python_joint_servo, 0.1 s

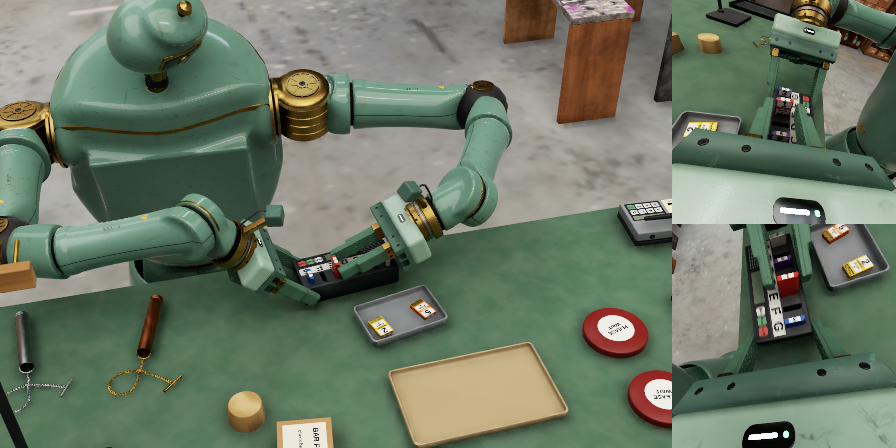R joints 113 2 -79 84 -96 69 -40, 520 195 881, -12 70 -71, 99 17 0, 70. L joints 99 83 -71 109 -46 70 -90, 527 257 915, 15 -93 -34, -99 -16 1, 30. Torso joints 94. Camera 1515 144 1801, -77 8 -63, 14 99 -4
right.servo_j([1.973, 0.039, -1.371, 1.462, -1.668, 1.206, -0.700])
right.gripper.move(0.070)
left.servo_j([1.726, 1.453, -1.246, 1.906, -0.797, 1.219, -1.579])
left.gripper.move(0.030)
torso.move(0.094)

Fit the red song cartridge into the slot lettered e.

right.servo_j([1.971, 0.040, -1.371, 1.463, -1.669, 1.204, -0.699])
right.gripper.move(0.059)
left.servo_j([1.737, 1.454, -1.236, 1.907, -0.802, 1.230, -1.563])
